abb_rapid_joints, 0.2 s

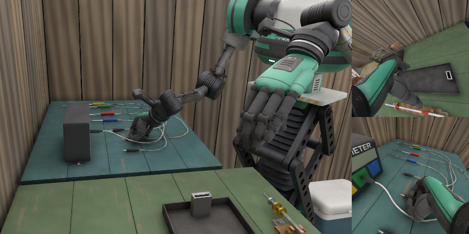R joints 15 14 -25 89 -26 -105 138, 470 -292 -2, 43 -18 -88, -40 -92 -1, 0, tips 18 35 106, 19 56 108, 6 44 66, -10 40 58, -21 40 53. L joints 39 33 -18 104 32 -93 22, 549 249 239, 0 0 -100, -100 0 0, 96, tips 15 12 123, 21 -106 124, 4 -106 125, -13 -107 122, -28 -104 102. Torso joints 358. Base. Camera 985 509 422, -63 -71 -33, -76 65 7
T_ROB_R: MoveAbsJ [14.9,14.2,-24.6,89.4,-26.4,-104.7,138.4], vmax, fine, tool0;
T_ROB_R: g_MoveTo 0.2;
T_ROB_R: Set_thumb [17.9,34.7,106.0];
T_ROB_R: Set_index [18.6,55.9,107.6];
T_ROB_R: Set_middle [6.4,43.8,66.3];
T_ROB_R: Set_ring [-9.5,39.8,58.4];
T_ROB_R: Set_little [-21.1,39.6,53.1];
T_ROB_L: MoveAbsJ [39.4,33.5,-17.5,104.4,32.1,-93.3,22.4], vmax, fine, tool0;
T_ROB_L: g_MoveTo 96.0;
T_ROB_L: Set_thumb [15.1,12.0,123.1];
T_ROB_L: Set_index [21.1,-105.6,124.2];
T_ROB_L: Set_middle [4.0,-106.2,125.3];
T_ROB_L: Set_ring [-12.6,-106.9,121.5];
T_ROB_L: Set_little [-28.1,-104.4,102.2];
Set_torso [358.4];
Set_base [0.0,0.0,0.0];

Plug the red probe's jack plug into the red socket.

T_ROB_R: MoveAbsJ [15.9,14.4,-24.1,92.8,-26.6,-108.1,135.8], vmax, fine, tool0;
T_ROB_R: g_MoveTo 0.0;
T_ROB_R: Set_thumb [17.9,39.2,103.5];
T_ROB_R: Set_index [19.6,50.9,105.1];
T_ROB_R: Set_middle [6.4,43.8,63.9];
T_ROB_R: Set_ring [-9.6,40.8,57.3];
T_ROB_R: Set_little [-21.1,40.7,51.8];
T_ROB_L: MoveAbsJ [39.4,33.5,-17.5,104.4,32.1,-93.4,22.4], vmax, fine, tool0;
